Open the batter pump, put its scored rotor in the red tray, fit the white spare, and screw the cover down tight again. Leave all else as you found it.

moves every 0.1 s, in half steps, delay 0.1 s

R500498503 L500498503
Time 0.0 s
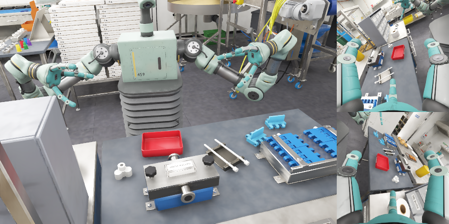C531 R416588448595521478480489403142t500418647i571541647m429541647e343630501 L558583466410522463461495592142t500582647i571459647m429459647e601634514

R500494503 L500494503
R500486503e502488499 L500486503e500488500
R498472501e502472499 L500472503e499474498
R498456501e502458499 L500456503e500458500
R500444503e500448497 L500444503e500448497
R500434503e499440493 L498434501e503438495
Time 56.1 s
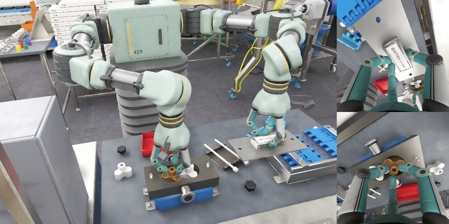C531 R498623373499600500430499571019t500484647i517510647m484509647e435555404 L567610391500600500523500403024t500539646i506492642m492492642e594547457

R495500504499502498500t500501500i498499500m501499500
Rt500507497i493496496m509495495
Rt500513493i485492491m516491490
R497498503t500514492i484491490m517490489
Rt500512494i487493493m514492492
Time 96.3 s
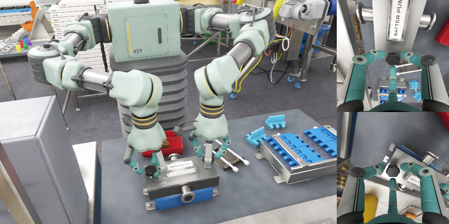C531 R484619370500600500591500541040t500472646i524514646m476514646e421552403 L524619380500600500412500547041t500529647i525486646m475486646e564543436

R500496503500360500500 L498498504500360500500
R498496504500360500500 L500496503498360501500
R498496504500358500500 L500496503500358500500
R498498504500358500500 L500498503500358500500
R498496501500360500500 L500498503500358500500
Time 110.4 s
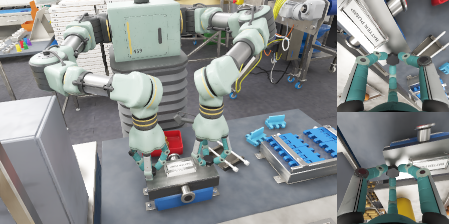C531 R483620370500600500589500454029t500478646i519512646m479511647e420557403 L524620380500600500482500598030t500522647i520488646m480488647e564540436

R500498503500474500500t500497500i503501500m498502500 L500498503500472500500t500504500i503499500m498499500
R500498503500458500500t500496500i504502500m497502500 L500498503500456500500i503499500m498499500
R500498503500422500500t500496500 L500498503500424500500
R500498503500390500500i503501500 L500496503500390500500t500502500m498499500
R498496501500368500500 L500498503500368500500i501499500e502524499
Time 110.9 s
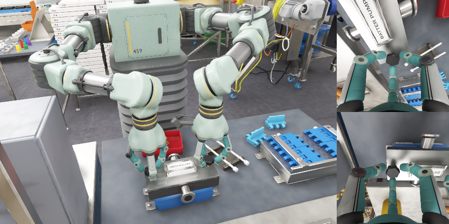C531 R484620370500600500599500489039t500473646i523514646m476513647e421555403 L524620380500600500449500586037t500526647i523487646m477486647e564541436

R497496503500362500500 L500498503499360498500i501499500
R498496504500360500500 L500498503499360498500t500501500m499500500
R500498503500358500500 L500498503498360501500
R500498503500358500500 L500498503498360501500
R500496503500360500500 L500498503498358501500
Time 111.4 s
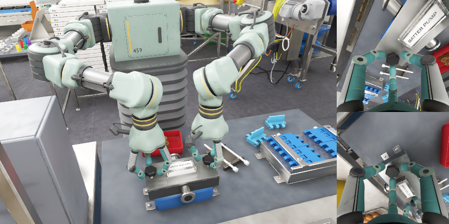C531 R483620370500600500556500583040t500472646i524514646m475514647e421550403 L524620380500600500400500495040t500528647i524486646m476486647e565545436

R500496503500360500500m500501500 L500496503500358500500
R500498503500360500500 L500496503500358500500
R500498503499358498500 L500498503500360500500
R500498503499358498500 L500498503500360500500
R498496504500360500500 L500498503500360500500
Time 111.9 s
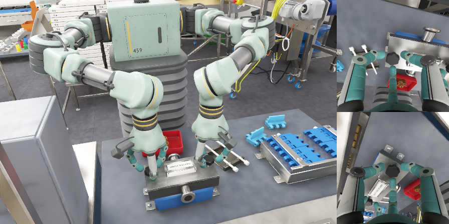C531 R484620370500600500452500588040t500472646i524514646m476514647e422546403 L524620379500600500459500409040t500528647i524486646m476486647e566548436

R498496504500360500500 L500496503500360500500
R500496503500360500500 L498498504500360500500
R500498503500358500500 L500498503497358500500
R498498501500360500500 L498498504499358498500
R498496501499360498500 L500498503500358500500
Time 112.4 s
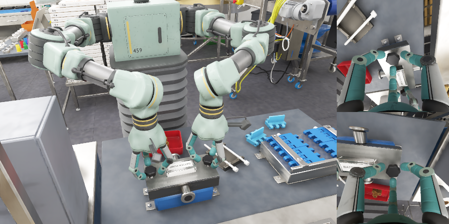C531 R484620370500600500400500497040t500472646i524514646m476514647e423542403 L524620380500600500563500422040t500528647i524486646m476486647e566553436

R497498503500360500500 L500496503500360500500e494532499
R498498504500358500500 L500498503498360501500
R500498503500358500500 L498498504498360501500
R500496503500360500500 L500498503498360501500
R500496503500360500500 L500496503500360500500
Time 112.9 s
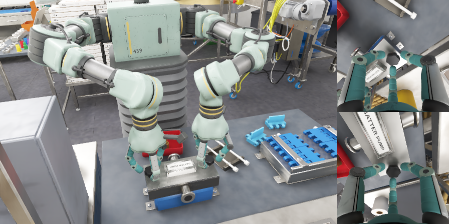C531 R484620370500600500457500410040t500472646i525514646m476514647e424540403 L524620380500600499598500521040t500528647i524486646m476486647e567559437

R498498504500368500500 L500498503500368500500
R498498501500408500500 L497496503500408500500
R500498503500454500500 L497498503500454500500
hold
hold
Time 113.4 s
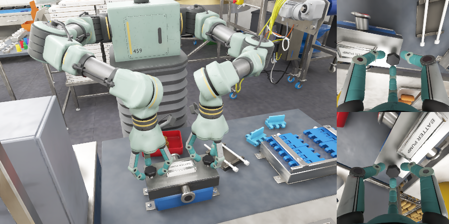C531 R484620370500600500529500404040t500472646i524514646m476514647e425539403 L524620380500600500558500581040t500528647i524486646m476486647e566562437

R498496504
Rt500503500i497498500m504497499 Lt500496500i497502500m504502500
R497496503500502500500t500510500i491495500m505497499 L500496503500502500500t500490500i491505500m505503500
R498498501500506500500m505497500 L500496503500506500500t500495500i494503500
R500498503500510500500t500504500i496498500m504498500 L500498503500510500500t500495500i496503500m505503500
R500498503500516500500m501500500 L500498503500516500500t500495498i495503498m506503498
